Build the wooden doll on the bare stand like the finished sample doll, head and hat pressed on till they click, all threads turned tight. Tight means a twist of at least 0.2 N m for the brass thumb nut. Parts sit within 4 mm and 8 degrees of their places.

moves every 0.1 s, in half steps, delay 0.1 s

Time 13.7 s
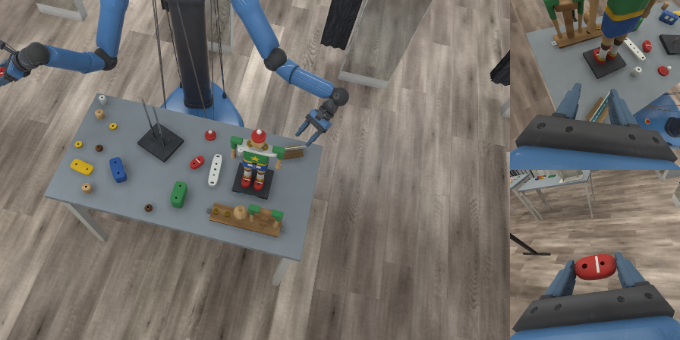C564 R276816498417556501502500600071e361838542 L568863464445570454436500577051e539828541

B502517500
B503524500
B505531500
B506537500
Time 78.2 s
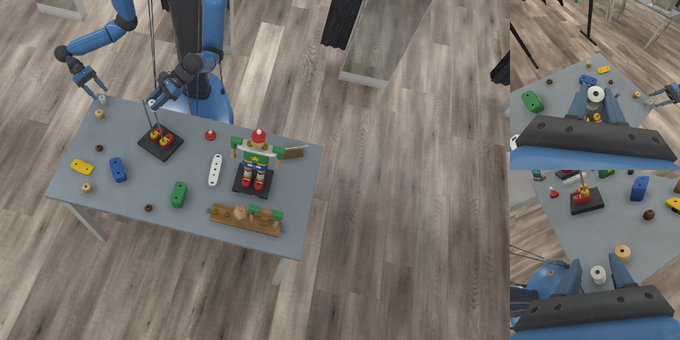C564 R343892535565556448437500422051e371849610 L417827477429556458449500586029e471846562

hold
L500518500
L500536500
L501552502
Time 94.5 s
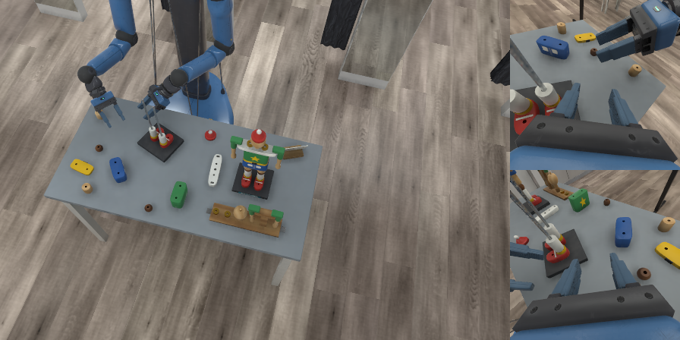C564 R364881488546556431417500445055e367866600 L389884504428556458450500586054e481866589

R375498480500530500500 L400520449501496502500
R375498480501528502500 L402520441502496499500
R376498482501528502500 L405518433
R384498485500526500500 L410514428
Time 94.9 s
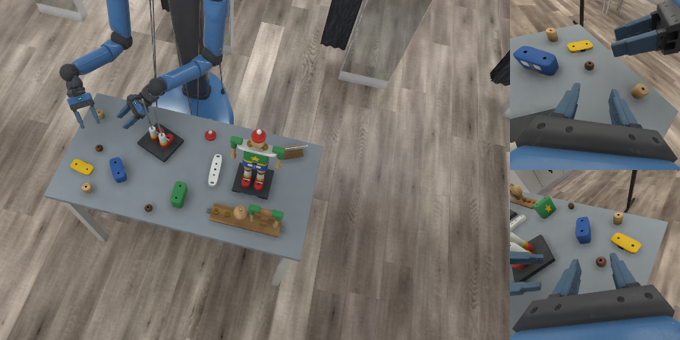C564 R336880484530557423407500464055e361865595 L367888492429556457448500585054e465865573

R398498487498522501500 L416512427
R417498489498518501500 L425510432
R436498491501514502500 L435510438
R458498496501510502500 L449514449
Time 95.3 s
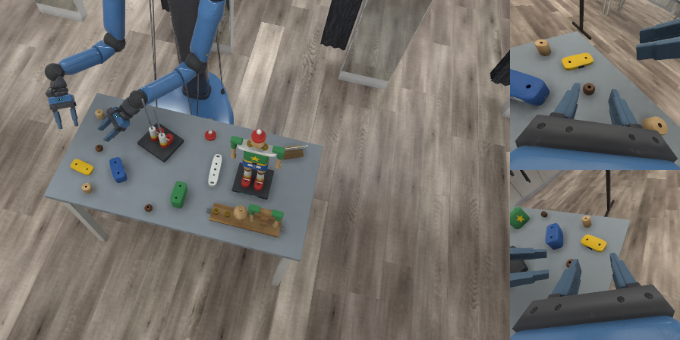C564 R317880482519556420403500477055e355863590 L350891477429556457448500585054e449859558

L465518464500502500500
L480522476
L494526487
L501522497
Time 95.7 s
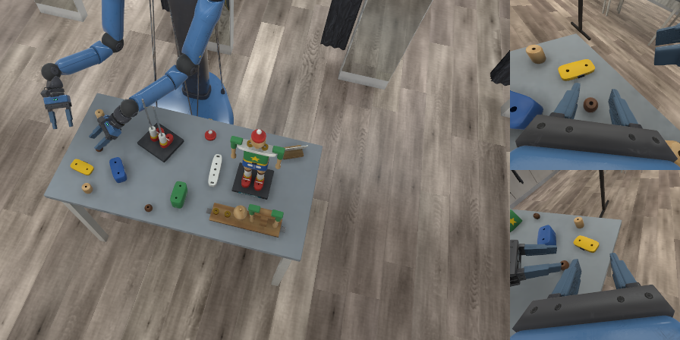C564 R315880482517556419402500479055e355863590 L345896472429556458449500586054e444854552

hold
hold
hold
L502516499
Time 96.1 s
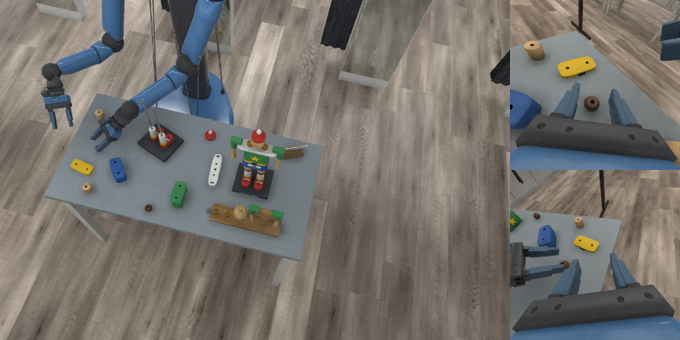C564 R315880482517556419402500479055e355863590 L345897472429556458449500586054e444854552

L501530497497500499500
L499534498
L498530501
L501522502
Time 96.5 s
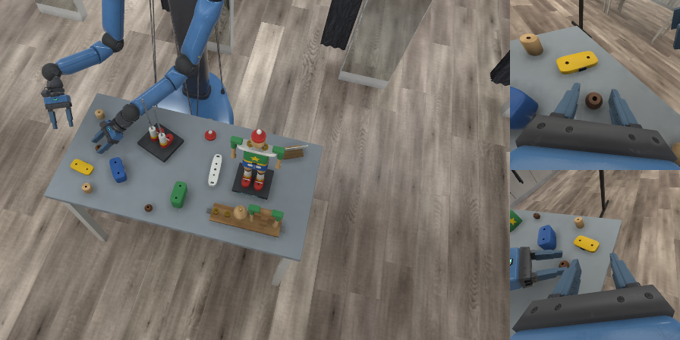C564 R315880482517556419402500479055e355863590 L345904472429555457449501586054e442854551

L501514502
L502508499
hold
hold
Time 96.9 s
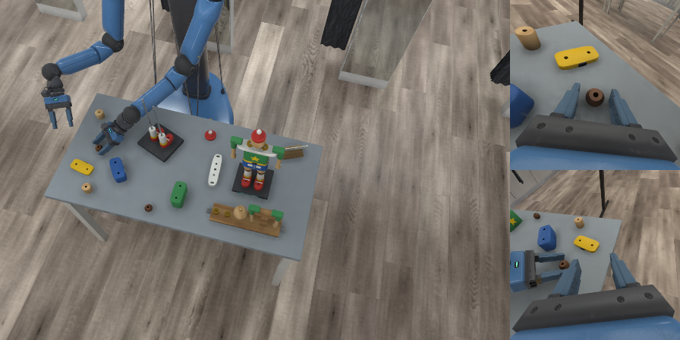C564 R315880482517556419402500479055e355863590 L345906472429556457449501586054e442853551

L501498502502500499460
L501498502500500500460
L500500500500500500460
hold
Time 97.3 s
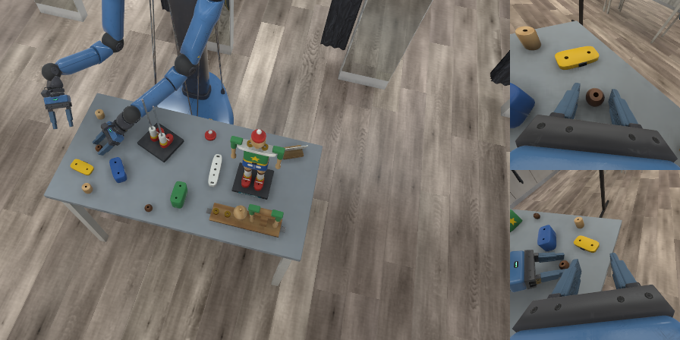C564 R315880482517556419402500479055e355863590 L345906472429556457449501586054e442853551

hold
hold
L500498500500500500460
hold
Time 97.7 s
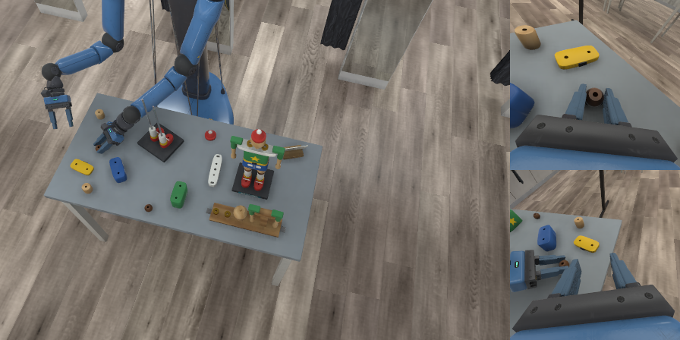C564 R315880482517556419402500479055e355863590 L345906472429556457449500586033e442853551

hold
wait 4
L500486500
L499468503
L499452512500506500500
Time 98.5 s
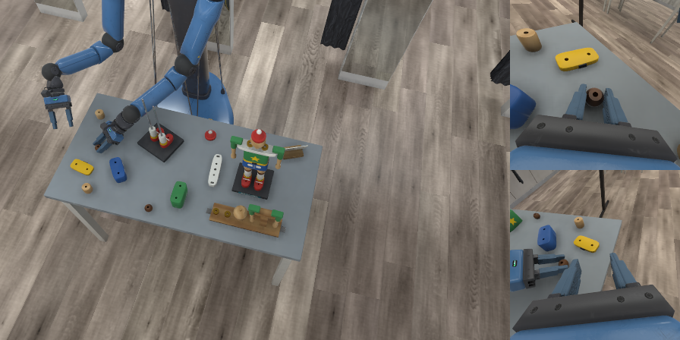C564 R315880482518556419402500479055e355863590 L345903472429556457449500586033e443854551

L500438522500512500500
L500422536500520500500
L498412552498526501500
L498404561499530503500
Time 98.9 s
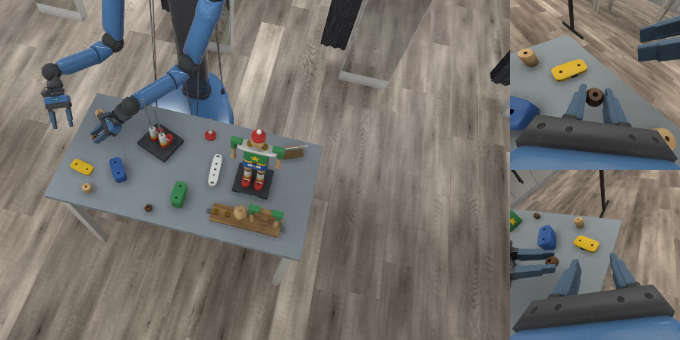C564 R315880482518556419402500479055e355863590 L345887479424556467461501592033e446857555

L498400565501530502500
L499396567501528502500
L501396566501526502500
L503396565501526502500
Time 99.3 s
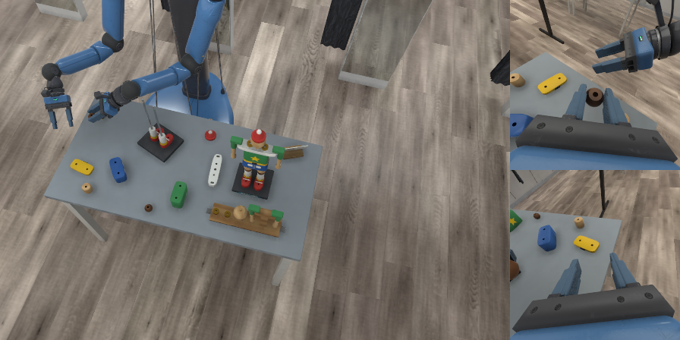C564 R315880482518556419402500479055e355863590 L345867492419555481478501598033e448858556

L503396565501528502500
L503396565500528500500
L503394565502528499500
L504396564501528497500
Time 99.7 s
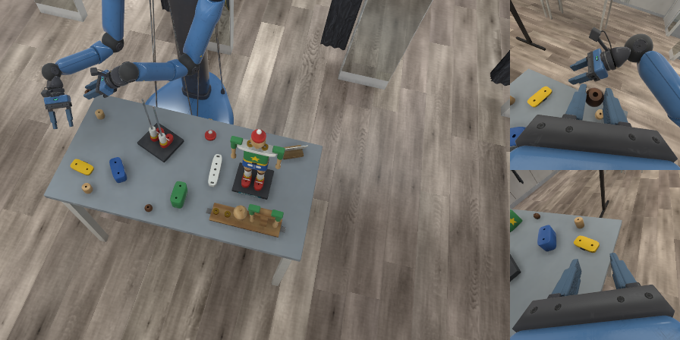C564 R315880482518556419402500479055e355863590 L346842508416555500501501600033e443855553

L505400562501526497500
L503410556502522499500
L503422547500520500500
L503438539500516500500
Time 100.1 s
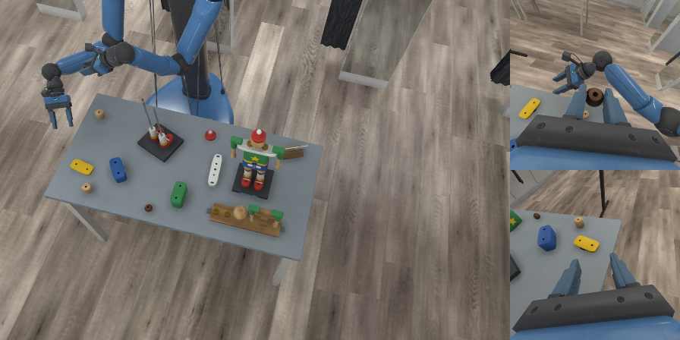C564 R315880482517556419402500479055e355863590 L347822520418556514517501598033e435848548

L502454528501510497500
L501474515500506500500
hold
hold
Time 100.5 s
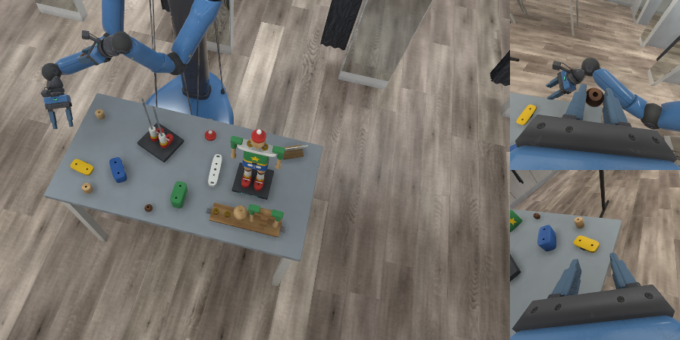C564 R315880482518556419402500479055e355863590 L347816524419556518523501597033e432846546

B500500501
B502502508
B506505521
B510508536
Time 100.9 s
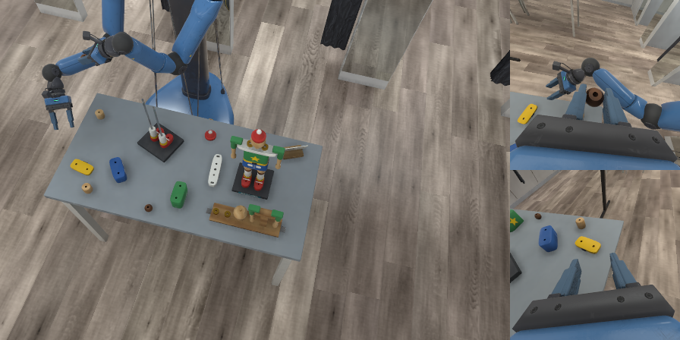C564 R319880478520556420403500476055e356863586 L350816521419556516520501598033e435846545

B514511549
B517514559
B518516566
B518517570
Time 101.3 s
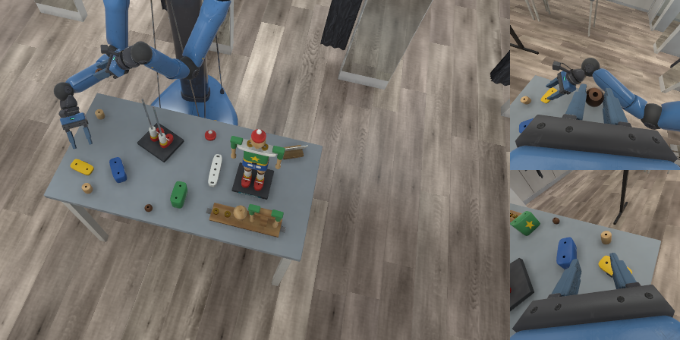C564 R349880452534556424409500459055e367863566 L372816500417556502502501600033e452846539

B518516570
B518515567
B516514561
B514512552
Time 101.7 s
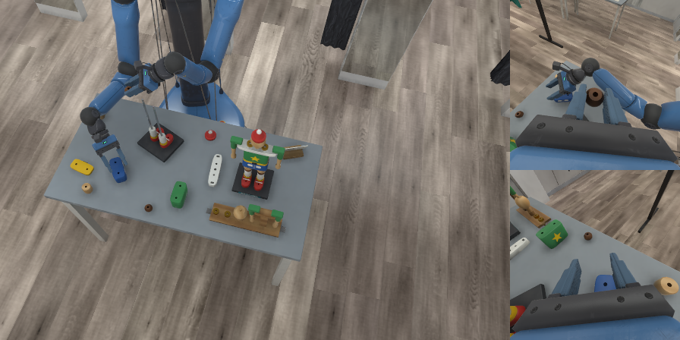C564 R390880431548556433419500442055e384863545 L403816482418556485482501598033e472846536

B511509540
B507506526
R496498502 L496498504500500498500 B502502511
hold
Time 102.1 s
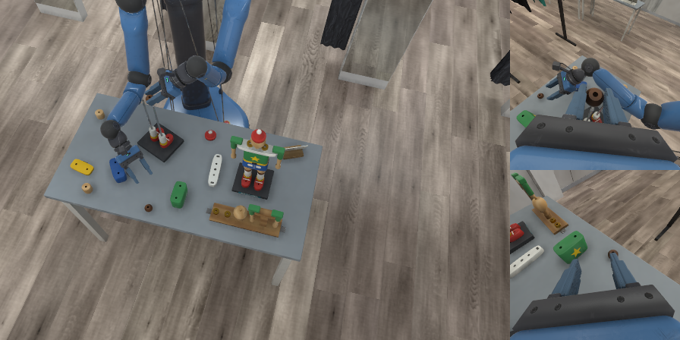C564 R409880424554557437424500435055e392863538 L417816476420556478474501596033e481846536

hold
hold
hold
hold
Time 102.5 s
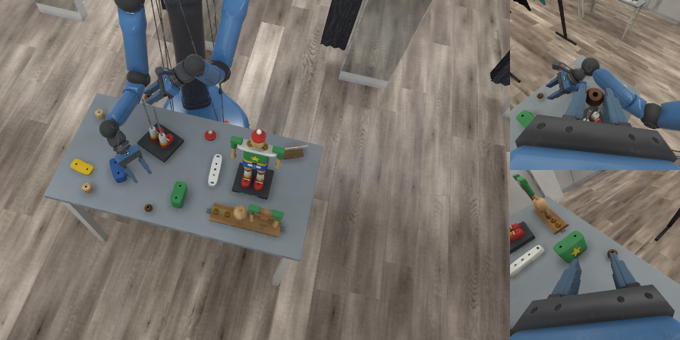C564 R407880425554556437424500435055e391863538 L416816477420556478474501596033e480846536

hold
hold
hold
hold
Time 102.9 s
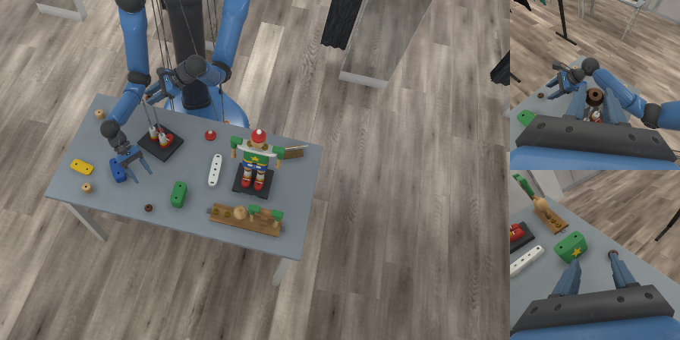C564 R407880424554556437424500435055e391863538 L416816477420556478474501596033e480846536

R503510482 L502506502500510500500
R506520462 L502514504502518502500
R506530444 L504516504502524502500
R507536432 L506516504500528500500
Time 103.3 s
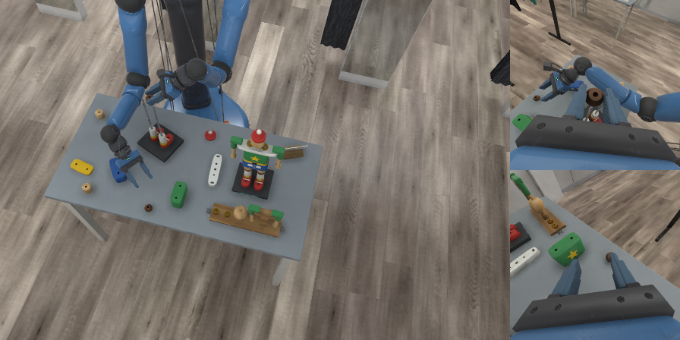C564 R408884417554556437424500435055e391861532 L416818478418556488485500599033e482845535

R509534430500500500500 L504520504500524500500
R509530434 L502528502500516500500
R506530450 L502530502
R503532470 L500524502
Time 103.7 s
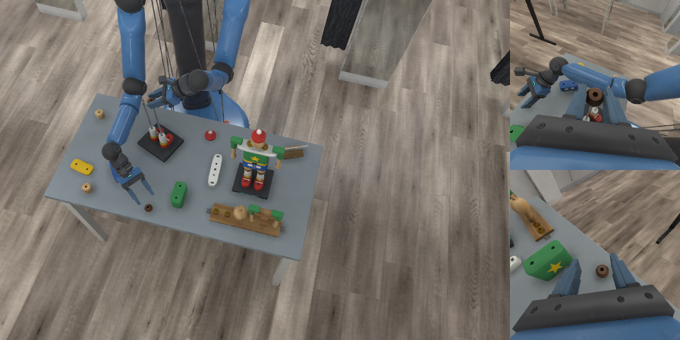C564 R410892403554556438424500435055e390854519 L417824478417556498498500600033e483845535

R503532486 L500514502
R500528496
R500518500500500500500
hold
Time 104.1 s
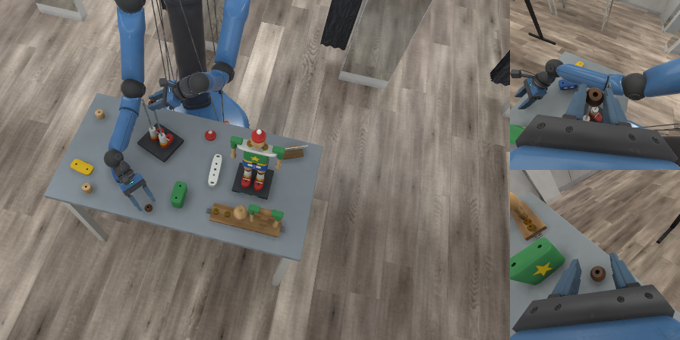C564 R411898401554556437424500435055e390853516 L417826478417556498498500600033e484846536

hold
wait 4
L500502500
L500504500
L500508502
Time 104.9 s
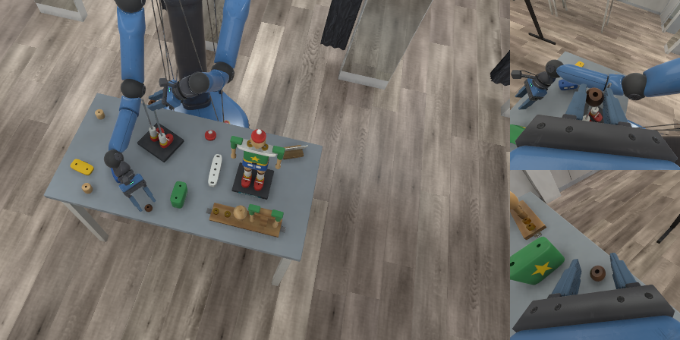C564 R411898401554556437424500435055e390853516 L417826478417556498498500600033e484846536

L500510502
L500510500
L500510500
L500510500
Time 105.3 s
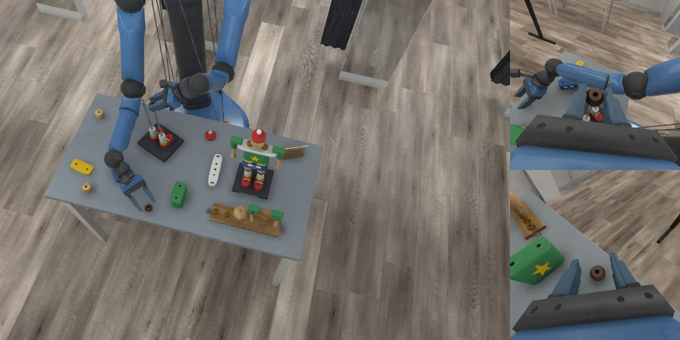C564 R411898401554556437424500435055e390853516 L417828478417556498498500600033e484847537

L500510500
L500508500
L500508500
L500508500
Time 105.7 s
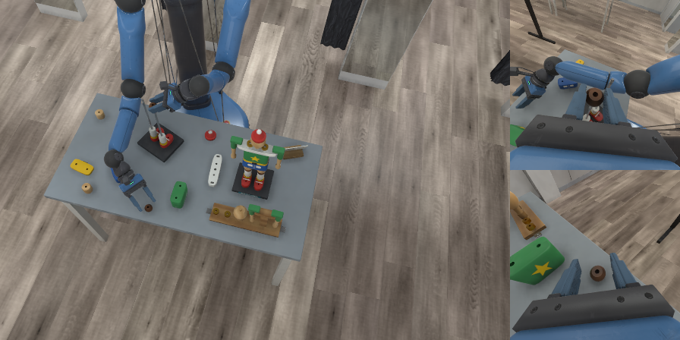C564 R411898401554556437424500435055e390853516 L417830478417556498498500600033e484848538

L500506502
hold
hold
hold
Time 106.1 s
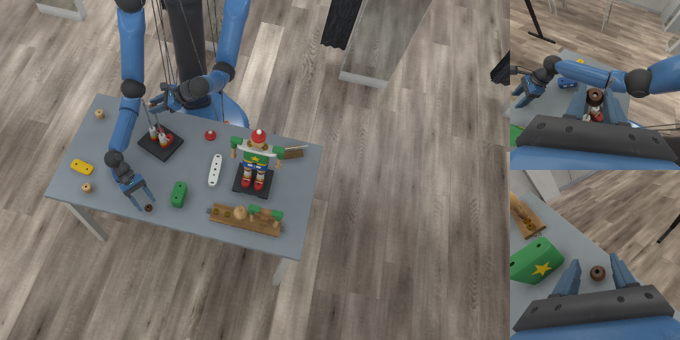C564 R411898401554556437424500435055e390853516 L417832478417556498498500600033e484849539

L500516500
L500536500
L500552500
L500564500
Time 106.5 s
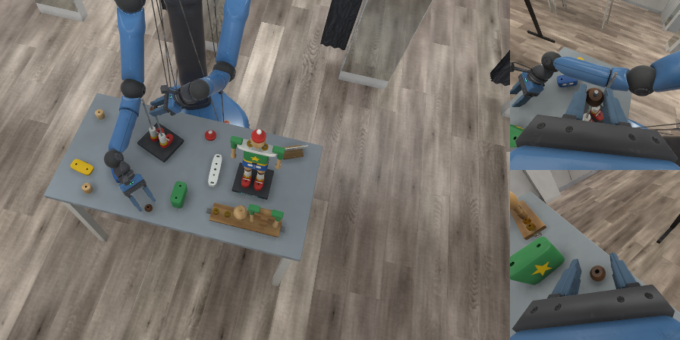C564 R411898401554556437424500435055e390853516 L417839478417556498498500600033e485851542

L502580502
L502590502
L500594500
L500596500
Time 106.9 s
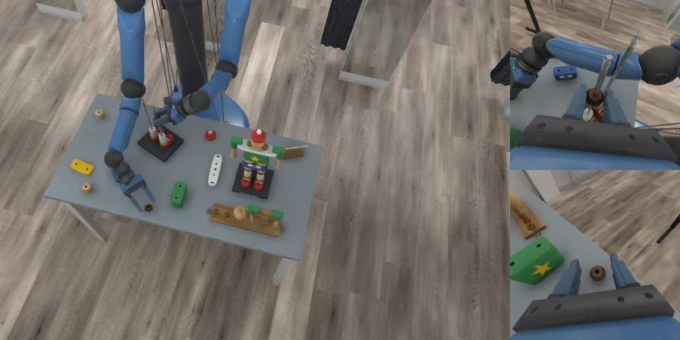C564 R411898401554556437424500435055e390853516 L417858478417556498498500600033e488856550

L500588500
L500578500
L500562500
L502548502
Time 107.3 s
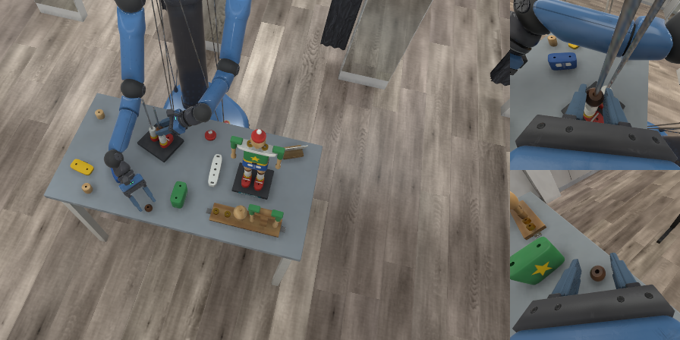C564 R411898401554556437424500435055e390853516 L417874478417556498498500600033e489858553

L502534502
L500520500
L500508500
hold
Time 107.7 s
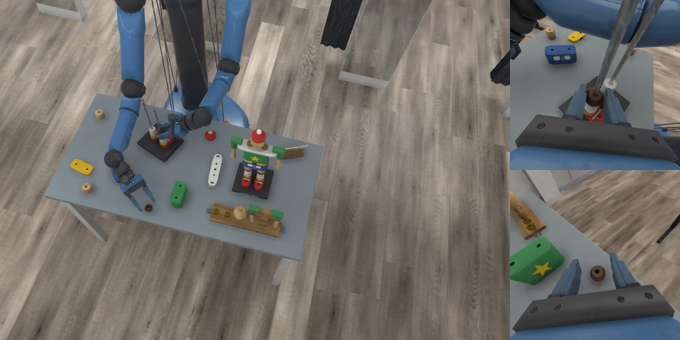C564 R411898401554556437424500435055e390853516 L417881478417556498498500600033e490858555

hold
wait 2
R500514500
R500528502
R500532502
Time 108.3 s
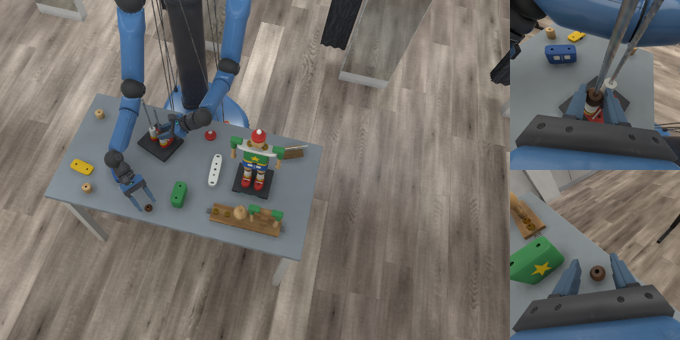C564 R411900401554556437424500435055e390853516 L417881478417556498498500600033e490858555

R498530500
R500522500
R500514500
R500506500
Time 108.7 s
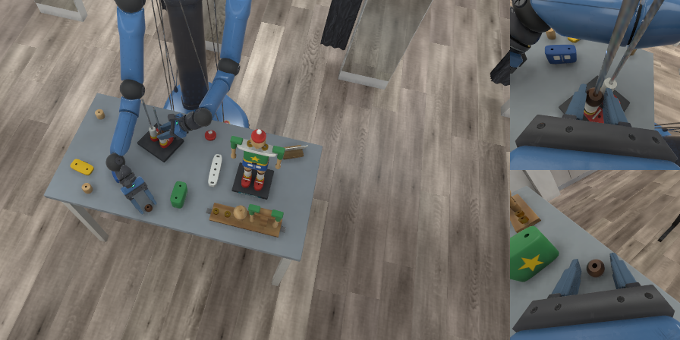C564 R411906401554556437424500435055e390852514 L417881478417556498498500600033e490858555

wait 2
R500500502500500500460
R500500502500500500460
R500500500500500500460
hold
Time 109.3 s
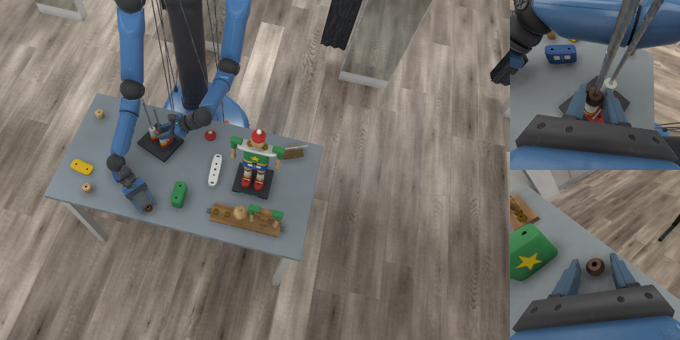C564 R410906401554556437424500435052e389852514 L417881478417556498498500600033e490858555

R500498500500500500460
R500498500500500500467
hold
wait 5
R500486502 L500500500500500500510
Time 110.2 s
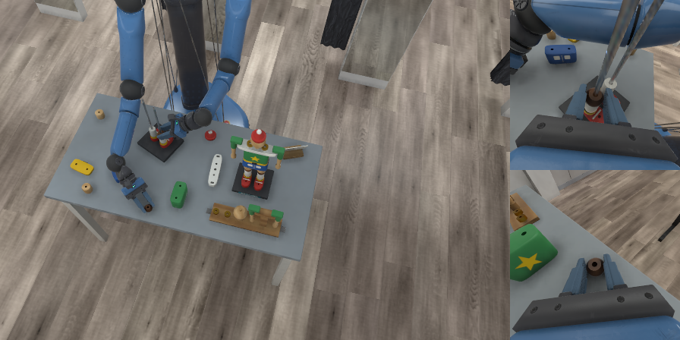C564 R410906401554556437424500435033e389851514 L417881478417556498498500600033e490858555

R502472502
R506454506498496500500
R511440513498490500500
R521428523500482500500
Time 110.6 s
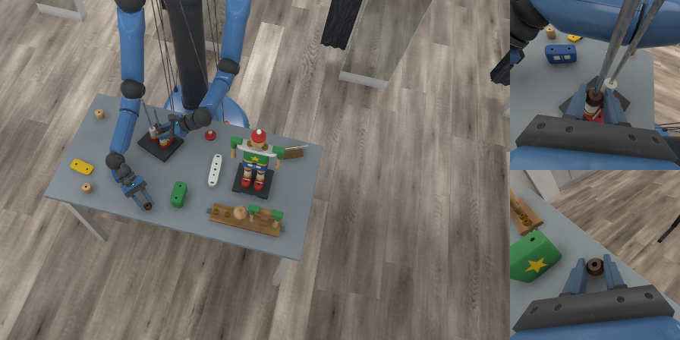C564 R411899402555556438426500433033e390853517 L417881478417556498498500600039e490858555

R533418533500476498500
R538410540500474498500
R538406540500474500500 L502498502
R534414536500478500500 L512492501
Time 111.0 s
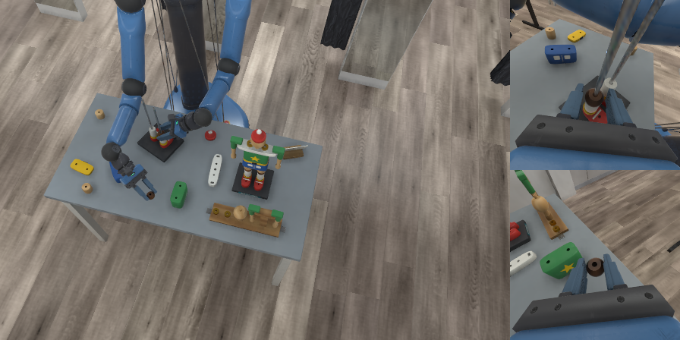C564 R418880409565556448438500422033e391854519 L417881478417556498498500600043e490859555

R529426531500480498500 L526486501
R523442525500482498500 L540478502
R517456517500488500500 L550474500500500500517
R512476509500494500500 L560474503500498500500
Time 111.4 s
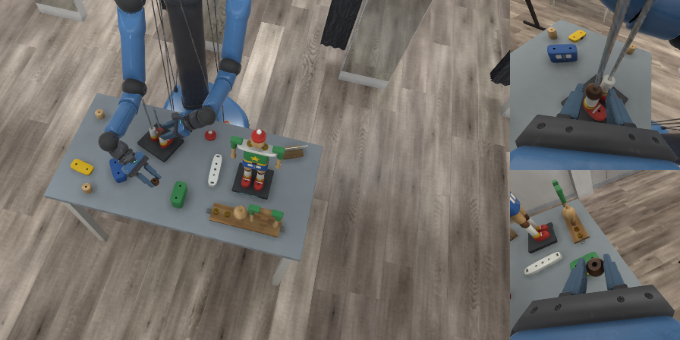C564 R424866416572556458449500414033e391853517 L424877478417556498498500600043e492859556

R504492504 L570480505500492500500
L586494508500484500500
L600508512500476502500
L611512515500472502500
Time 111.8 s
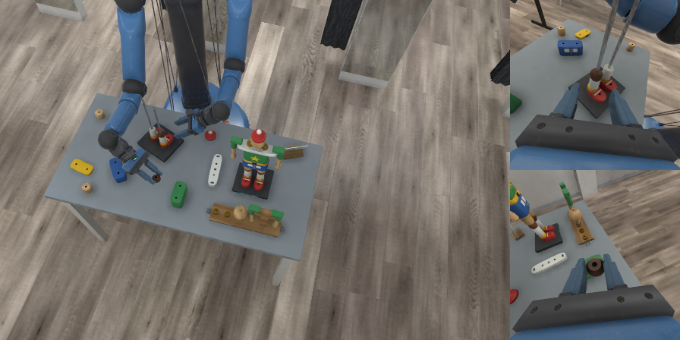C564 R424864416572556459451500413033e391853517 L441874480418556491489500599060e499863564

L617510515500472500500
L620510513502470500500
L622512513502470500500
L621512515500470498500
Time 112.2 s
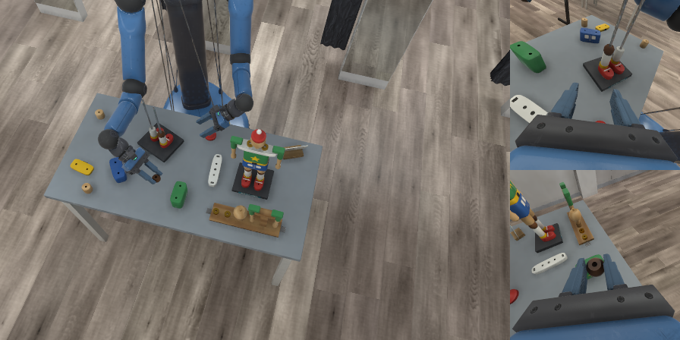C564 R425864416572555459451500413033e391853517 L464876483420555475470500595060e503865574

L617510515500472498500
L606510513500474498500
L592510510500478498500
L574508507500484498500
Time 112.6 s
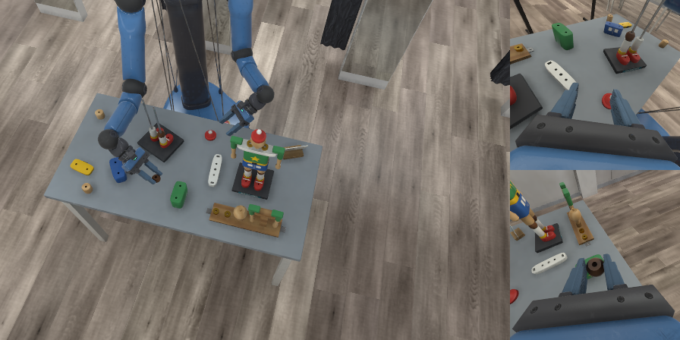C564 R424864416572555459451500413033e391853517 L491879486429556457448500586060e504866583

L554504504500488500500
L528502503
L508502500
hold
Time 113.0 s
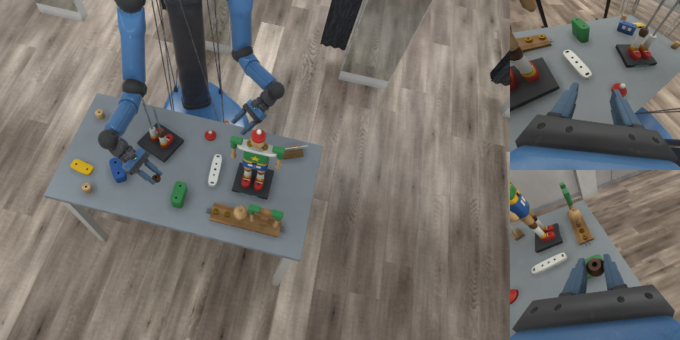C564 R424864416572556459451500413033e391853517 L501880487432555452442500582060e505866584

hold
L500498500
B497497500
B491491500
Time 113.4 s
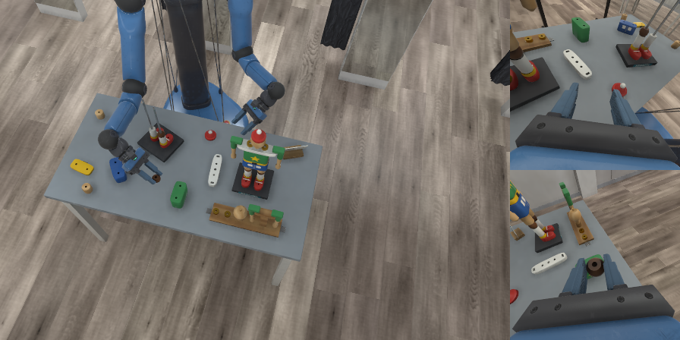C564 R424864417572556459451500413033e391853517 L501880487432556452443500582060e504866584

B484483501
B479476501
L494496504500498498500 B474471501
B470468500
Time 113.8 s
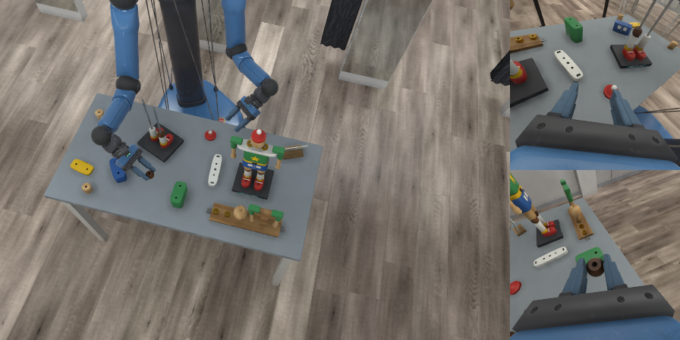C564 R413864423572556459451500413033e379853523 L490880493432556452442500581060e493866590

B467465501
B466463501
B466462501
B466463501
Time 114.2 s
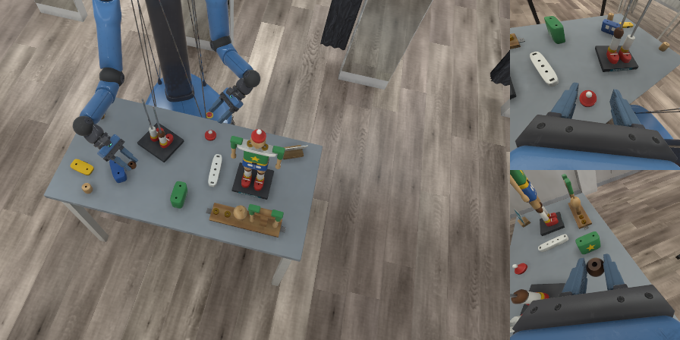C564 R394864433572556459451500413033e360853533 L470880504433556452441500581060e473866601

B468465501
B471468501
B474472501
B479477501
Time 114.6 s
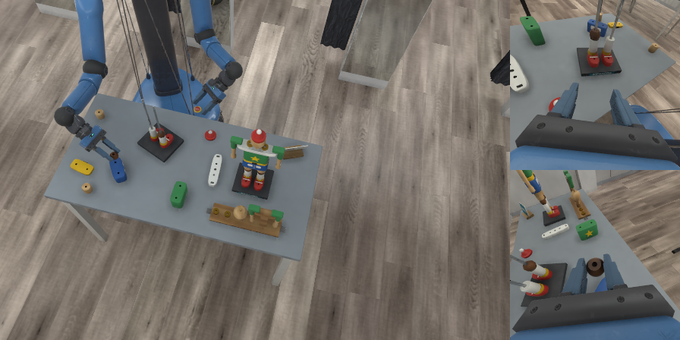C564 R377864442573555459451500413033e343853542 L453879514433556451441500581060e456866610

B485483500
B491490500
hold
hold
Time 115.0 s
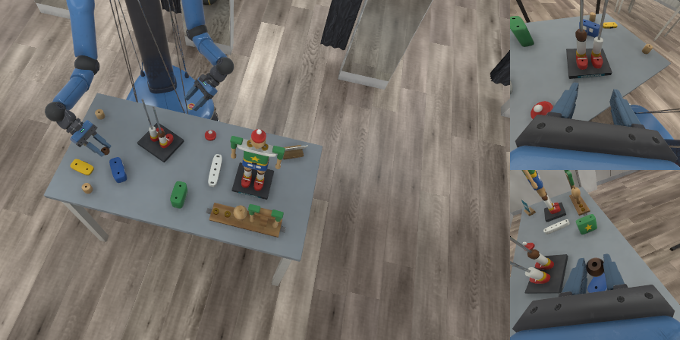C564 R371864446573555459451500413033e337853545 L447879517433556451441500581060e450866613

hold
hold
hold
R498496504 B500500500
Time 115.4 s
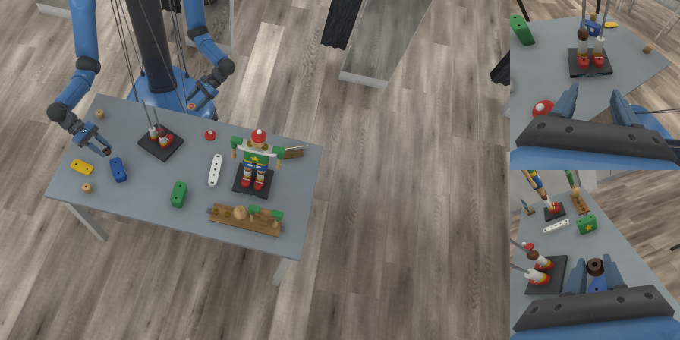C564 R372864445573556459451500413033e337853545 L448880516433556451441500581060e450866613

R507484512
R521470523
R530456534
R538442544
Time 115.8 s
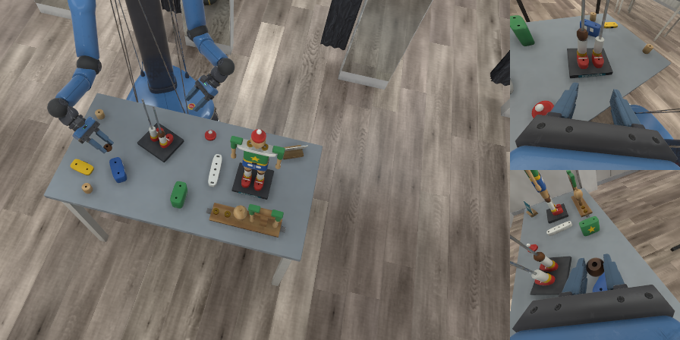C564 R376858450572556459451500413033e339855548 L448880516433556451441500581060e450866613

R545430554
R551422559
R555418561
R557416563
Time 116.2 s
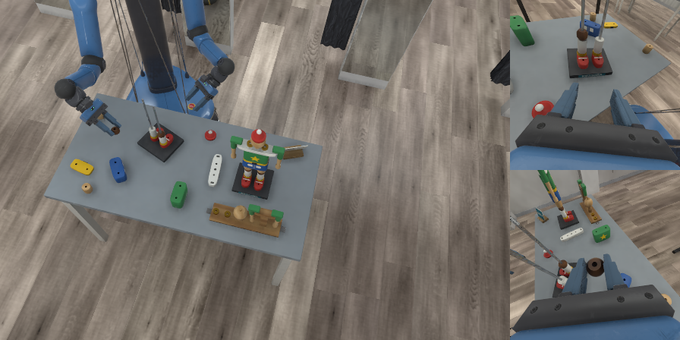C564 R386841462572556459451499413033e343856550 L448880516433556451441500581060e450866613

R555418565
R553420565
R551432561
R549446557
